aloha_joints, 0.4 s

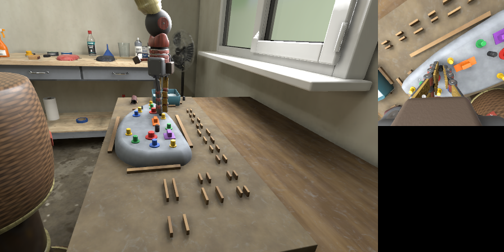R joints 6 16 41 93 1 28 41, 546 -53 85, 2 0 -100, -74 -67 -2, 12. Torso joints 270. Base. Camera 191 -698 326, 56 73 -39, 81 -59 5
[0.106, 0.280, 0.720, 1.627, 0.009, 0.491, 0.721, 0.09, 0.270, 0.000, 0.000, 0.000]

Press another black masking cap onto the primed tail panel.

[0.104, 0.309, 0.735, 1.618, 0.007, 0.473, 0.722, 0.00, 0.269, 0.000, 0.000, 0.000]
